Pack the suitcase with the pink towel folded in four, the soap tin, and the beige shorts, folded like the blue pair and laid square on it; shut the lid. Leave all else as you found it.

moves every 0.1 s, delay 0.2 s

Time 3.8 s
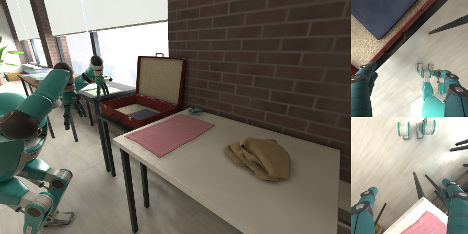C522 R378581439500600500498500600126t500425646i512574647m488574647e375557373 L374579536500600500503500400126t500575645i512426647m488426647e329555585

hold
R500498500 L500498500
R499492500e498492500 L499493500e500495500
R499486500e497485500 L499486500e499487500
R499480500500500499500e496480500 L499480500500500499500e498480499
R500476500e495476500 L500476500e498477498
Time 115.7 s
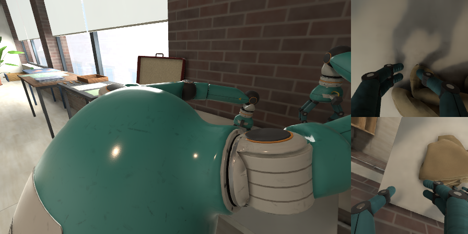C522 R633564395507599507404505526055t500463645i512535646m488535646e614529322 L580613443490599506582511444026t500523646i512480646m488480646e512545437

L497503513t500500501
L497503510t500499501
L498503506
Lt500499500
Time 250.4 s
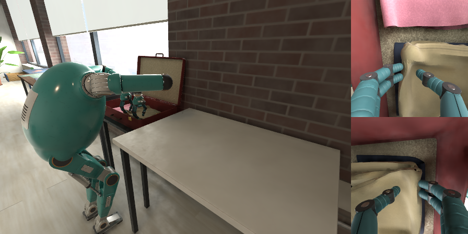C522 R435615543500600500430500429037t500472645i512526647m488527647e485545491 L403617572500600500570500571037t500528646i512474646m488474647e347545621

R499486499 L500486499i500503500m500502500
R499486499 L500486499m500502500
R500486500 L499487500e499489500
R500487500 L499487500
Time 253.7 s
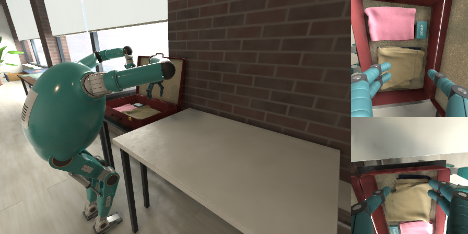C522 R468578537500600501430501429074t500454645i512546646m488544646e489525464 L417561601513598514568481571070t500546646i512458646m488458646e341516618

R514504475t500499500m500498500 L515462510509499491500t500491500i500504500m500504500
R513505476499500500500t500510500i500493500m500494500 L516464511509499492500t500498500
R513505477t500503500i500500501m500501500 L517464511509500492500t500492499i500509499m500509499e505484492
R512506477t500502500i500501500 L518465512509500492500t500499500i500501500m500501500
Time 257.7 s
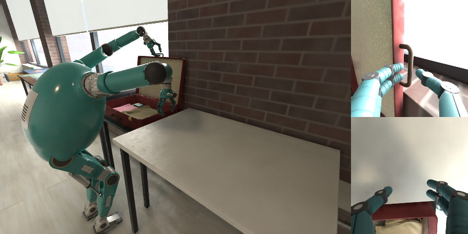C522 R487592498500600500430500429069t500456646i512543646m488542646e480524425 L466512641551566555545425549024t500521646i512480646m488480647e369505601

L504500504
L504500504
L504500504
L504499504
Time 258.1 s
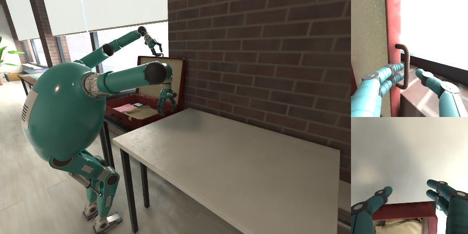C522 R487592498500600500430500429069t500456646i512543646m488542646e480524425 L467512643550567554545426549024t500521646i512480646m488480647e372505599

L504500504
hold
Li500502500m500503499
Li500502500
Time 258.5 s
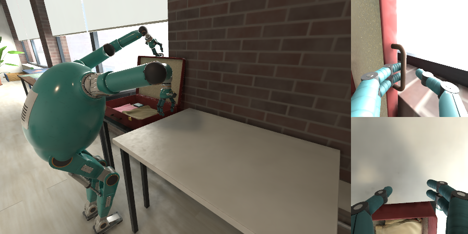C522 R487592498500600500430500429069t500456646i512543646m488542646e480524425 L469512645550567554546426549026t500521646i512478647m488478647e373505598

hold
Lt500495500i500501500m500501500
L499502499
L498504498t500495500
L498506498t500495500
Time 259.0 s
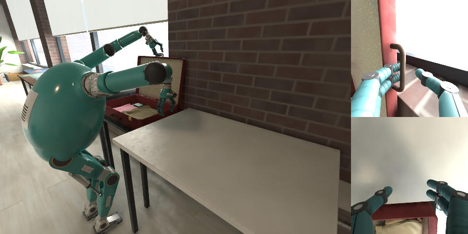C522 R487592498500600500430500429069t500456646i512543646m488542646e480524425 L469513645551567555545426549021t500518646i512480647m488480647e373505598

L498506498t500495500i500498500
R500501500 L499506499t500495500m500497500
Lt500495500
Lt500495500
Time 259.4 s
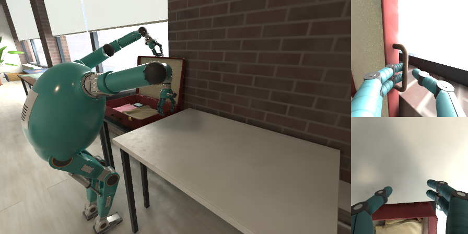C522 R487592498500600500430500429069t500456646i512543646m488542646e480524425 L468513644551567554545426549012t500512646i512484646m488484646e372505600

Lt500495500
Lt500499499i500499500m500499500
Lt500497498i500502500m500502500
Lt500494496i500505498m500505498
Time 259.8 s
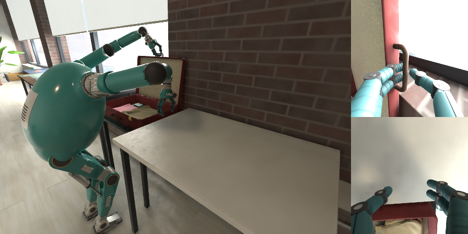C522 R487592498500600500430500429069t500456646i512543646m488542646e480524425 L468513644551567554545426550006t500507645i512484646m488484646e372505599

Lt500492496i500505498m500506498
Li500504498
hold
L499503499
L495502495
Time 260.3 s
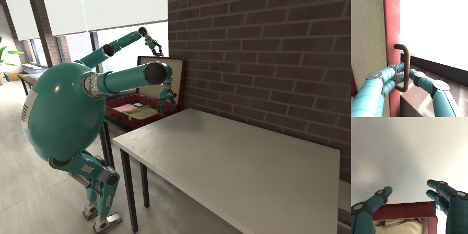C522 R487592498500600500430500429069t500456646i512543646m488542646e480524425 L468514644550568554546426550000t500504643i512488645m488487646e372505600

L492502491
L490503490502500500500
L490503490m500502499
L490503490m500501499e486496507
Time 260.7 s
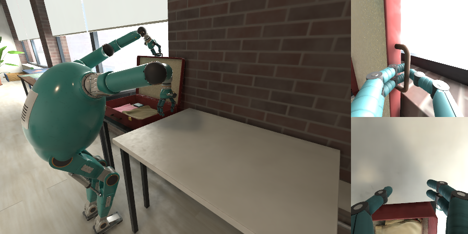C522 R487592498500600500430500429069t500456646i512543646m488542646e480524425 L465513641551567554545426549000t500504643i512489645m488489645e367505602

L490503490500499500500
L490503490t500493498i500502500m500502500
L490503490500500500500t500493497i500501500m500501500
L490502490
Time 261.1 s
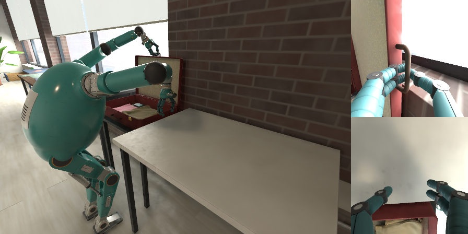C522 R487592498500600500430500429069t500456646i512543646m488542646e480524425 L461513636550566555545425549000t500504643i512490644m488490644e362503605

L490503490t500492497i500502500m500502500
L490503490
L489503490t500494498i500503499m500502499
L489502489i500503499m500503499
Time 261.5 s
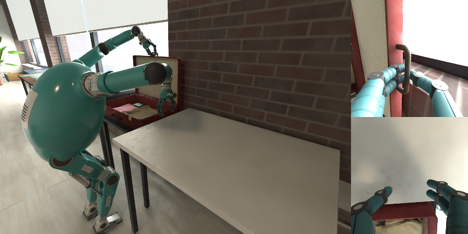C522 R487592498500600500430500429069t500456646i512543646m488542646e480524425 L457513631551566555545425549000t500501643i512492644m488492644e358503607

L490502490t500494497
L490502490i500503499m500503499
L490502489
L490502489
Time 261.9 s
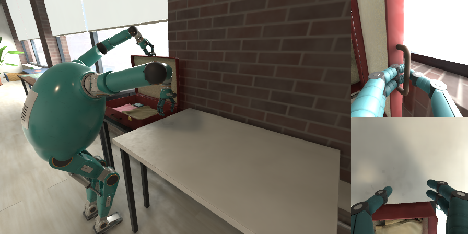C522 R487592498500600500430500429069t500456646i512543646m488542646e480524425 L452513627551566555545425549000t500501643i512492644m488492644e355502608

L491502492i500503499
L495502496
L499501499
hold
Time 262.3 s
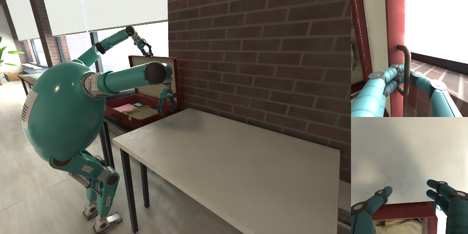C522 R487592498500600500430500429069t500456646i512543646m488542646e480524425 L448513623551566555545425549000t500500643i512492644m488492644e352502609

hold
L496501496
L492501492
L490500490
L490500490
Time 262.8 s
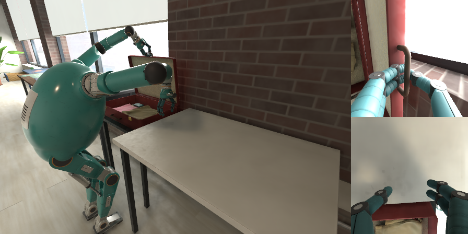C522 R487592498500600500430500429069t500456646i512543646m488542646e480524425 L447513621550567555545425549000t500500643i512492644m488492644e351502609

L490501490500500501500m500503499
L490501490
L502499503500500500500
L507499507
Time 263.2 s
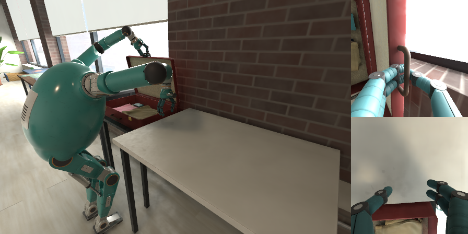C522 R487592498500600500430500429069t500456646i512543646m488542646e480524425 L443514617550567555546426549000t500500643i512492645m488492645e348501610

hold
hold
hold
L495500496
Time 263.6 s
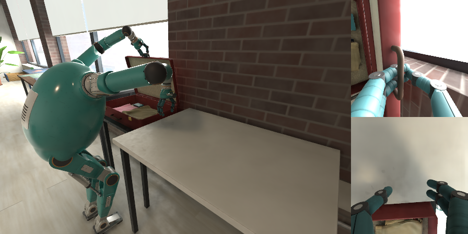C522 R487592498500600500430500429069t500456646i512543646m488542646e480524425 L444514618550567555546426549000t500500643i512492645m488492645e349501610

L491501491
L490501489
L490501489
L490502490
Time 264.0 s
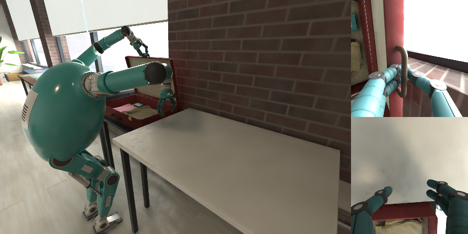C522 R487592498500600500430500429069t500456646i512543646m488542646e480524425 L442514616550567555545425549000t500500643i512492645m488492645e347501610

L490503490
L490503490
L491504490
L491504490
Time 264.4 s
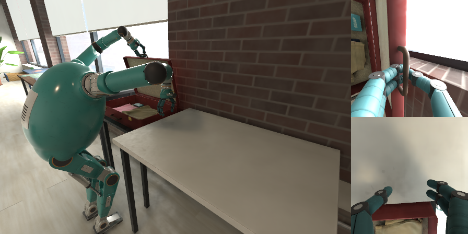C522 R487592498500600500430500429069t500456646i512543646m488542646e480524425 L437515611550567555545425549000t500500643i512492645m488492645e345501611

L490504490
L490504490
L491504490
L491505490
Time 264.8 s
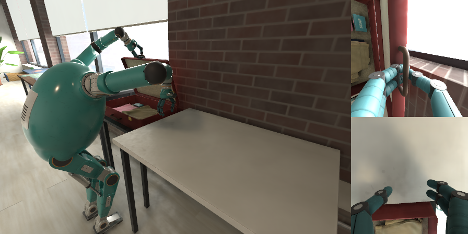C522 R487592498500600500430500429069t500456646i512543646m488542646e480524425 L433516606550567555545425549000t500500643i512492645m488492645e343501611

L491504491
L495503494
hold
L500500500
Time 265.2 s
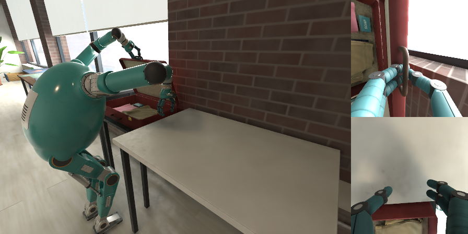C522 R487592498500600500430500429069t500456646i512543646m488542646e480524425 L429518602550567555545425549000t500500643i512492645m488492645e342501611

hold
hold
L501500501
B498500500
L502500502 B497500500
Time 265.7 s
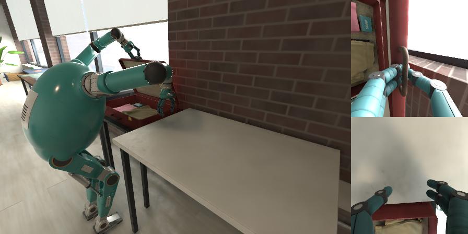C522 R487592498500600500430500429069t500456646i512543646m488542646e480524425 L429518602550567555545426549000t500500643i512492645m488492645e342501611

L503499502 B496500500
L504499504e499498499 B495500500
L505500505i500504499 B494500500
L505499505 B492500500
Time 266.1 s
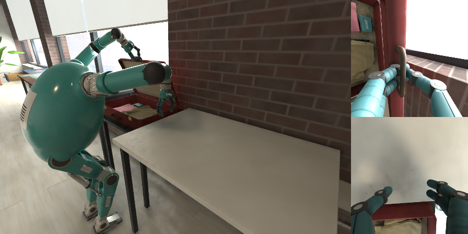C522 R486592497500600500430500429069t500456646i512543646m488542646e479524424 L430519602550567555546426549000t500500643i512492645m488492645e341501610

L505500505 B491500500
L506500506500500499500m500504499 B491500500
L507499507t500494498 B490500500
L508499508 B489500500
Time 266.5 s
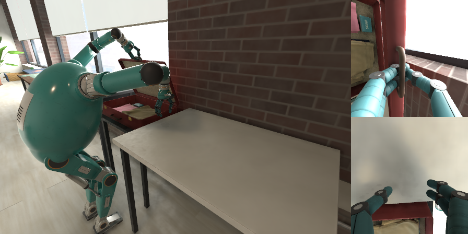C522 R483592494500600500430500429069t500456646i512543646m488542646e476524421 L429518602551567555545425549000t500500643i512492645m488492645e339501607

L509500508 B488500500
L509500509t500494497i500505498m500505498 B487500500
L510500509m500506498 B486500500
L510500510 B486500500
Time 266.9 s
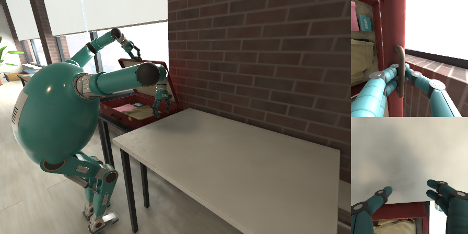C522 R479592490500600500430500429069t500456646i512543646m488542646e473524417 L430518602551566555545425549000t500499643i512492645m488491645e337502604

L510499510 B485500500
L511499511t500494497i500506498 B484500500
L511499511 B484500500
L511499511 B484500500
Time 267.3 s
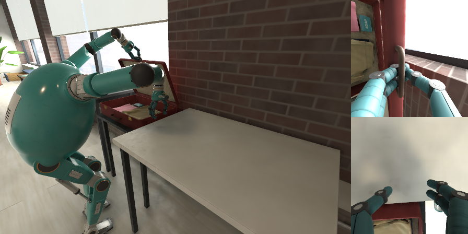C522 R475592486500600500430500429069t500456646i512543646m488542646e468524412 L430518602551567555545425549000t500499643i512492645m488492645e335503599

L512500511 B484500500
L512500511 B483500500
L512499512 B483501500
L512499511 B483501500
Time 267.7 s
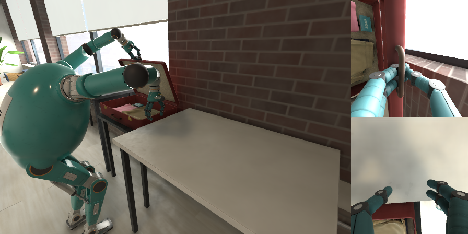C522 R470592481500600500430500429069t500456646i512543646m488542646e463524407 L430519602551567555545425549000t500499643i512492645m488492645e334504593

L512499512 B483500500
L511499512 B483500500
L512499511500500500500 B484500500
L511499511 B484500500
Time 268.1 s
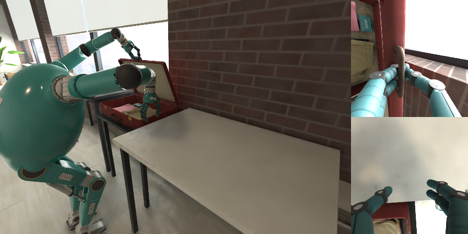C522 R464592475500600500430500429069t500456646i512543646m488542646e458524402 L430519603550567555545425549000t500499643i512492645m488491645e332505587

L511499511 B484500500
L511499510 B484500500
L510499510 B485500500
L510499509t500494497 B486500500
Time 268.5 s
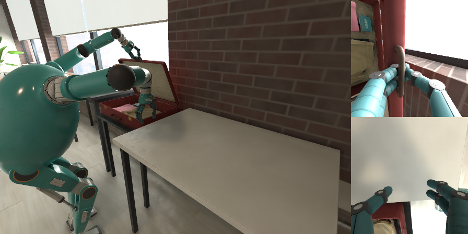C522 R459592470500600500430500429069t500456646i512543646m488542646e453524397 L430518603550567555545425549000t500499643i512492645m488491646e331506581

L509499509 B487500500
L509499508 B487500500
L509499508 B487500500
L508499507 B488500500
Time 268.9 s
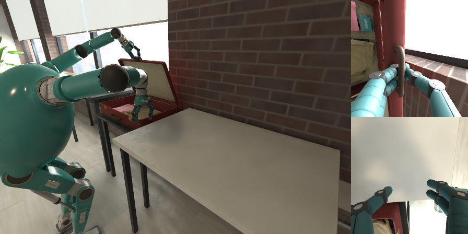C522 R455592466500600500430500429069t500456646i512543646m488542646e449524393 L430519603550567555545425549000t500499643i512492646m488491646e331507575

L507499506 B490500499
L506499506 B491500499
L506499505 B492500500
L506499504 B492500500
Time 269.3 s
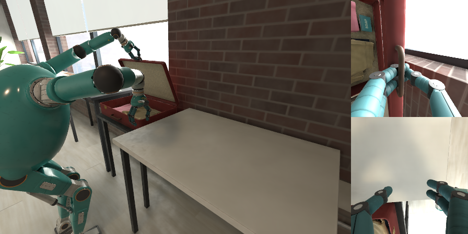C522 R452592462500600500429500429069t500456646i512543646m488542646e445524389 L430519603550567555545425549000t500499643i512492646m488491646e331507570

L505499503 B493500500
L503499502 B495500500
L503499502 B496500500
Lt500494497
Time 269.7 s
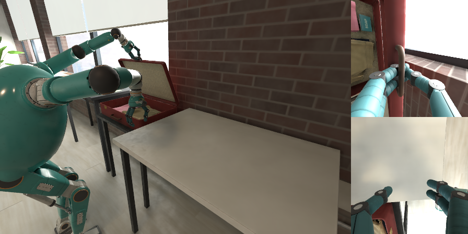C522 R450592460500600500429500429069t500456646i512543646m488542646e443524387 L430519602551566555545425549000t500499643i512492646m488491646e331508566

L501499500 B498500500
hold
hold
hold
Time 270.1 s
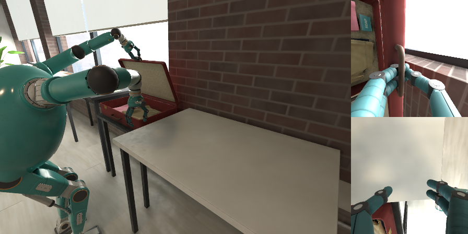C522 R449592460500600500429500429069t500456646i512543646m488542646e442524387 L430519602551566555545425549000t500499643i512492646m488491646e331508565

L499501499
L495504494
L491507488
L488508486m500506498
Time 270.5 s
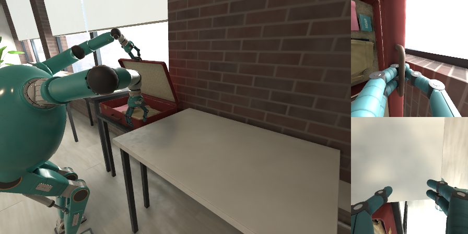C522 R449592460500600500429500429069t500456646i512543646m488542646e442524387 L429519601551566555545425549000t500499643i512492646m488492646e330508566

L487509487499500501500
L487509487
L487509487
L487509487i500506498
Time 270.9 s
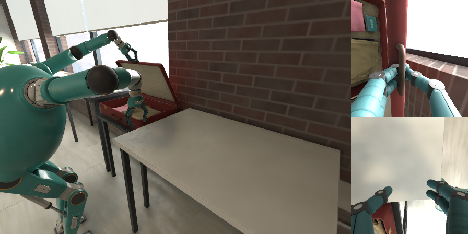C522 R449592460500600500429500429069t500456646i512543646m488542646e442524387 L424523595551567555545426549000t500499644i512492646m488492646e324509570

L488510487
L488510488
L488510488t500493496
L488511488
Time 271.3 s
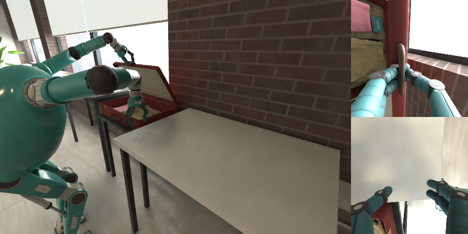C522 R449592460500600500429500429069t500456646i512543646m488542646e442524387 L418527589551567555545425549000t500499644i512493645m488492645e319510573

L488512488
L488512488
L488512489
L488512489
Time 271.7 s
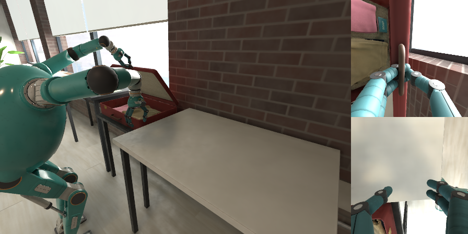C522 R449592460500600500429500429069t500456646i512543646m488542646e442524387 L413532584551566555545425549000t500499644i512493645m488493645e315512575

L488513489499500501500
L488513489
L488513489
L488513489
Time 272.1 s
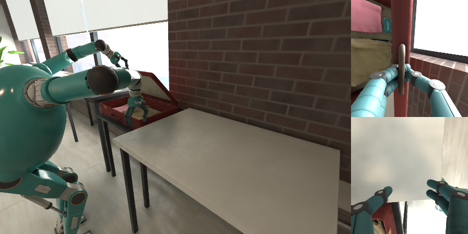C522 R449592460500600500429500429069t500456646i512543646m488542646e442524386 L409538578552565555544424548000t500500644i512494644m488494644e312514577

L488514489
L488514490e495499501
L489514491
L492509494
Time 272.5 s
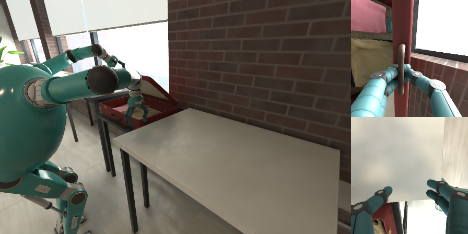C522 R449592460500600500429500429069t500456646i512543646m488542646e442524387 L405544574552564556543423547000t500500643i512494643m488494643e310515578

Lt500492497
hold
hold
L495501497t500496498i500502500m500502500
L493501495t500500499i500501500m500501500
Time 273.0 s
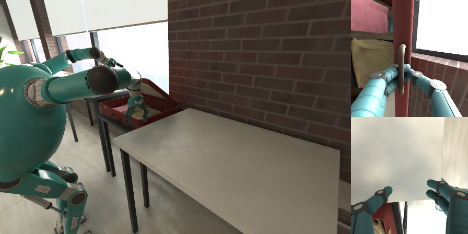C522 R449592460500600500429500429069t500456646i512543646m488542646e442524387 L403546572553563557543422546000t500501644i512494644m488493644e309515579

L491500493t500502500i500499500m500499500
L492499492t500503501i500498501m500498501
L494498493t500503501i500497501m500497501
hold
